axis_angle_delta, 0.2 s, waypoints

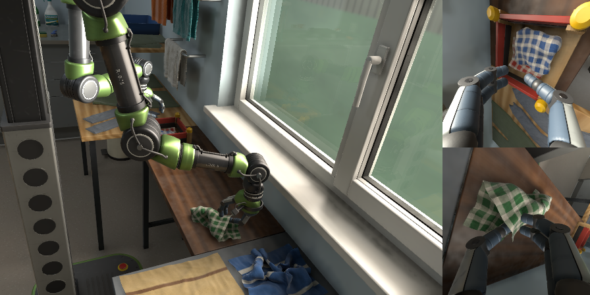R 438 -285 58, -31 49 -82, -44 69 58, 10, tips 0 -13 146, 12 16 146, -12 12 147. L 383 407 145, 58 4 -81, -81 -6 -59, 26, tips 0 22 146, 12 -21 146, -12 -21 147. Base. Camera -32 -1077 822, 41 78 -48, 91 -41 10

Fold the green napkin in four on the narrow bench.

right position: 0.3 -0.2 -0.2; gripper: 0.1; thumb: 0.0 0.5 0.0; index: 0.0 -0.4 0.0; middle: 0.0 -0.5 0.0
left position: 0.0 0.0 0.0; gripper: 2.6; thumb: 0.0 0.0 0.0; index: 0.0 0.0 0.0; middle: 0.0 -0.1 0.0
base: 0.0 0.0 0.0
